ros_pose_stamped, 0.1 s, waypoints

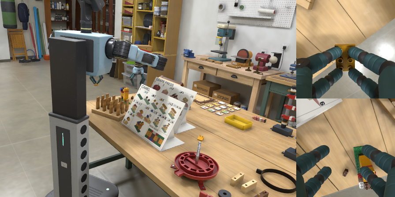R 505 -124 986, 7 5 -100, -59 80 0, 45, tips 19 -30 131, 19 31 131, -19 30 131, -19 -30 131. L 428 203 951, 0 0 -100, -39 92 0, 8, tips 19 11 130, 19 -13 130, -19 -12 129, -19 12 130. Base. Camera -1129 -950 1501, 86 38 -33, 43 -90 7
right_pose: {position: {x: 0.5047, y: -0.1240, z: 0.9858}, orientation: {x: -0.313, y: 0.949, z: 0.013, w: 0.040}}
right_gripper: {position: 0.0446}
right_thumb: {thumb_x: 0.0187, thumb_y: -0.0303, thumb_z: 0.1307}
right_index: {index_x: 0.0186, index_y: 0.0305, index_z: 0.1311}
right_middle: {middle_x: -0.0186, middle_y: 0.0300, middle_z: 0.1308}
right_ring: {ring_x: -0.0186, ring_y: -0.0304, ring_z: 0.1314}
left_pose: {position: {x: 0.4282, y: 0.2032, z: 0.9508}, orientation: {x: 0.198, y: -0.980, z: -0.001, w: 0.000}}
left_gripper: {position: 0.0080}
left_thumb: {thumb_x: 0.0187, thumb_y: 0.0113, thumb_z: 0.1297}
left_index: {index_x: 0.0186, index_y: -0.0129, index_z: 0.1296}
left_middle: {middle_x: -0.0186, middle_y: -0.0122, middle_z: 0.1293}
left_ring: {ring_x: -0.0186, ring_y: 0.0121, ring_z: 0.1296}
base: {forward: 0.0000, left: 0.0000, turn_left: 0.000}

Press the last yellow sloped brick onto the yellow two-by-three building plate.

right_pose: {position: {x: 0.4542, y: -0.2244, z: 1.0104}, orientation: {x: -0.247, y: 0.969, z: 0.002, w: 0.007}}
right_gripper: {position: 0.0447}
right_thumb: {thumb_x: 0.0187, thumb_y: -0.0301, thumb_z: 0.1307}
right_index: {index_x: 0.0186, index_y: 0.0312, index_z: 0.1316}
right_middle: {middle_x: -0.0186, middle_y: 0.0289, middle_z: 0.1308}
right_ring: {ring_x: -0.0186, ring_y: -0.0307, ring_z: 0.1314}
left_pose: {position: {x: 0.4286, y: 0.2037, z: 0.9505}, orientation: {x: 0.198, y: -0.980, z: -0.002, w: 0.000}}
left_gripper: {position: 0.0000}
left_thumb: {thumb_x: 0.0187, thumb_y: 0.0014, thumb_z: 0.1256}
left_index: {index_x: 0.0186, index_y: 0.0026, index_z: 0.1226}
left_middle: {middle_x: -0.0186, middle_y: 0.0023, middle_z: 0.1228}
left_ring: {ring_x: -0.0186, ring_y: -0.0033, ring_z: 0.1226}
base: {forward: 0.0000, left: 0.0001, turn_left: 0.000}
